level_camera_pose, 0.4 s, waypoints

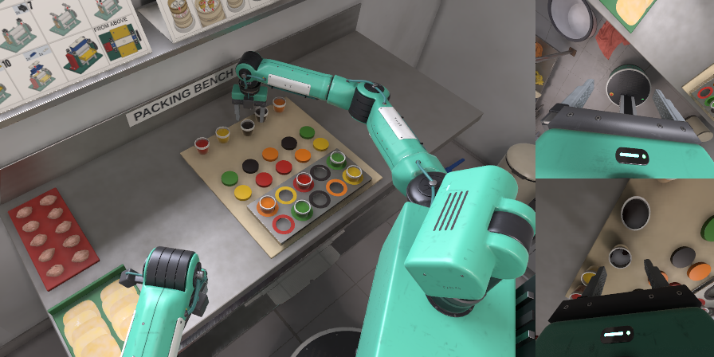R -33 991 1015, 0 100 -1, 100 0 -9, 70. L -134 822 277, 0 100 0, 35 0 94, 110. Base. Camera 1083, 2 80 60, 100 -3 0
R492748504500600499600500491070 L467706319500600500535500594110 B500500500

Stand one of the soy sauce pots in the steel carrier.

R490751505500600499600500491070 L467705319500600500535500594110 B500501501
